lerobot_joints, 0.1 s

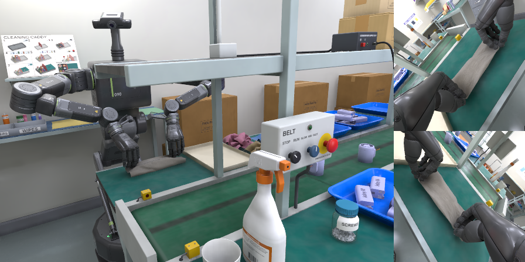R joints 89 43 -115 124 30 -58 81, 410 -100 28, -1 0 -100, 92 39 -1, 0, tips 15 41 125, 21 55 125, 4 52 126, -13 47 122, -28 49 109. L joints 87 41 -113 124 28 -60 82, 410 90 26, 1 0 -100, -92 39 -1, 0, tips 15 -38 125, 23 -50 126, 4 -49 124, -12 -47 122, -28 -49 109. Torso joints 246. Base. Camera 1483 -398 461, -83 48 -27, 51 86 -5
{"right_j1.pos": 88.6, "right_j2.pos": 43.0, "right_j3.pos": -114.6, "right_j4.pos": 124.4, "right_j5.pos": 30.1, "right_j6.pos": -57.6, "right_j7.pos": 81.2, "right_grip.pos": 0, "right_thumb_x.pos": 15.0, "right_thumb_y.pos": 41.1, "right_thumb_z.pos": 125.0, "right_index_x.pos": 21.2, "right_index_y.pos": 54.7, "right_index_z.pos": 125.3, "right_middle_x.pos": 3.8, "right_middle_y.pos": 52.2, "right_middle_z.pos": 125.7, "right_ring_x.pos": -12.6, "right_ring_y.pos": 47.1, "right_ring_z.pos": 122.0, "right_little_x.pos": -28.1, "right_little_y.pos": 49.3, "right_little_z.pos": 109.3, "left_j1.pos": 86.5, "left_j2.pos": 41.5, "left_j3.pos": -112.9, "left_j4.pos": 124.3, "left_j5.pos": 28.1, "left_j6.pos": -59.9, "left_j7.pos": 82.3, "left_grip.pos": 0, "left_thumb_x.pos": 15.3, "left_thumb_y.pos": -38.1, "left_thumb_z.pos": 125.4, "left_index_x.pos": 22.5, "left_index_y.pos": -50.2, "left_index_z.pos": 125.6, "left_middle_x.pos": 4.3, "left_middle_y.pos": -48.5, "left_middle_z.pos": 124.4, "left_ring_x.pos": -12.1, "left_ring_y.pos": -47.1, "left_ring_z.pos": 121.5, "left_little_x.pos": -27.9, "left_little_y.pos": -49.1, "left_little_z.pos": 109.3, "t1.pos": 245.7, "forward.pos": 0.0, "left.pos": 0.0, "turn_left.pos": 0.0}

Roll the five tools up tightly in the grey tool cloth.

{"right_j1.pos": 87.7, "right_j2.pos": 43.0, "right_j3.pos": -114.7, "right_j4.pos": 124.6, "right_j5.pos": 28.9, "right_j6.pos": -57.8, "right_j7.pos": 81.6, "right_grip.pos": 0, "right_thumb_x.pos": 15.1, "right_thumb_y.pos": 42.9, "right_thumb_z.pos": 124.5, "right_index_x.pos": 21.0, "right_index_y.pos": 53.0, "right_index_z.pos": 124.7, "right_middle_x.pos": 3.9, "right_middle_y.pos": 51.6, "right_middle_z.pos": 124.8, "right_ring_x.pos": -12.6, "right_ring_y.pos": 47.0, "right_ring_z.pos": 122.0, "right_little_x.pos": -28.0, "right_little_y.pos": 49.3, "right_little_z.pos": 109.3, "left_j1.pos": 85.8, "left_j2.pos": 41.4, "left_j3.pos": -113.3, "left_j4.pos": 124.4, "left_j5.pos": 26.9, "left_j6.pos": -60.1, "left_j7.pos": 82.9, "left_grip.pos": 0, "left_thumb_x.pos": 16.9, "left_thumb_y.pos": -60.2, "left_thumb_z.pos": 116.9, "left_index_x.pos": 20.1, "left_index_y.pos": -38.6, "left_index_z.pos": 121.4, "left_middle_x.pos": 4.6, "left_middle_y.pos": -45.4, "left_middle_z.pos": 122.7, "left_ring_x.pos": -12.1, "left_ring_y.pos": -47.1, "left_ring_z.pos": 121.5, "left_little_x.pos": -27.8, "left_little_y.pos": -49.0, "left_little_z.pos": 109.3, "t1.pos": 246.2, "forward.pos": 0.0, "left.pos": -0.1, "turn_left.pos": 0.0}
